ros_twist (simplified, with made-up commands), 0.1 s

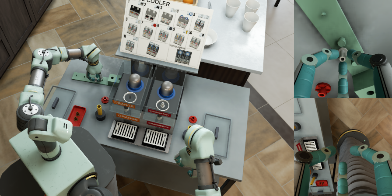R 393 -326 406, 0 -1 -100, -100 0 0, 31, tips 0 -23 147, 20 12 147, -21 12 147. L 513 481 34, 0 0 -100, 79 61 0, 18, tips 0 17 147, 14 -9 146, -15 -9 146. Base. Camera -34 -498 1512, 39 38 -84, 74 -67 4

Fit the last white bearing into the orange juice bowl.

right_twist: {linear: {x: 0.000, y: 0.000, z: 0.000}, angular: {x: 0.00, y: 0.00, z: 0.00}}
right_gripper: {position: 0.031}
right_thumb: {thumb_x: 0.000, thumb_y: 0.000, thumb_z: 0.000}
right_index: {index_x: 0.000, index_y: 0.000, index_z: 0.000}
right_middle: {middle_x: 0.000, middle_y: 0.000, middle_z: 0.000}
left_twist: {linear: {x: 0.000, y: 0.000, z: 0.000}, angular: {x: 0.00, y: 0.00, z: 0.00}}
left_gripper: {position: 0.013}
left_thumb: {thumb_x: 0.000, thumb_y: -0.053, thumb_z: -0.001}
left_index: {index_x: -0.043, index_y: 0.022, index_z: -0.001}
left_middle: {middle_x: 0.043, middle_y: 0.023, middle_z: -0.001}
cmd_vel: {linear: {x: 0.000, y: 0.000}, angular: {z: 0.00}}
